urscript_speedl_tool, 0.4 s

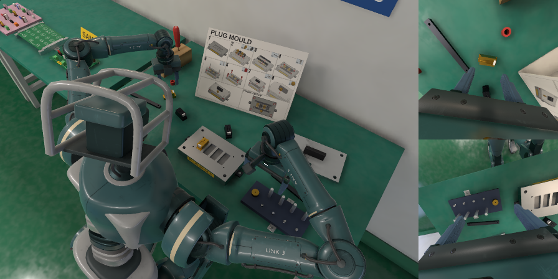R 179 759 445, 0 100 -1, -77 1 63, 110. L -155 849 966, 1 100 1, 96 -2 26, 58. Base. Camera 944, 2 79 61, 100 -2 0

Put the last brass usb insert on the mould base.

speedl(in_tool([0.000, 0.000, 0.000, 0.00, 0.00, 0.00]), a=5) # right
rq_move(0) # right
speedl(in_tool([0.026, -0.005, 0.062, 0.00, -0.01, -0.10]), a=5) # left
rq_move(121) # left
set_base([0.000, 0.000, 0.000])
